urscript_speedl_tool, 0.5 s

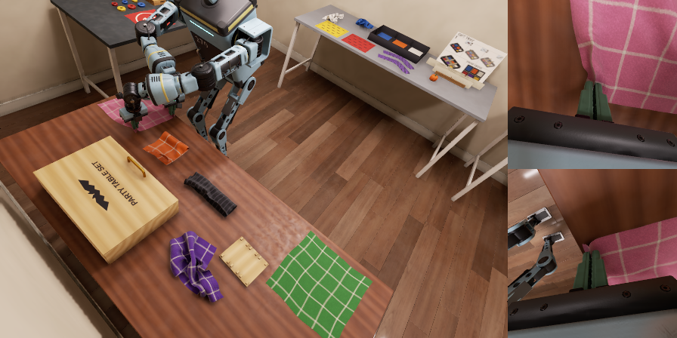R -249 980 1124, -11 99 11, -74 -1 -67, 2. L -395 980 986, -11 99 10, 73 1 68, 2. Base. Camera 1005, 15 76 63, 98 -19 0

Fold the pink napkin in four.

speedl(in_tool([-0.020, 0.000, -0.024, 0.00, 0.09, -0.02]), a=5) # right
rq_move(253) # right
speedl(in_tool([0.016, 0.001, -0.028, 0.00, -0.08, -0.02]), a=5) # left
rq_move(255) # left
set_base([0.000, 0.000, 0.000])
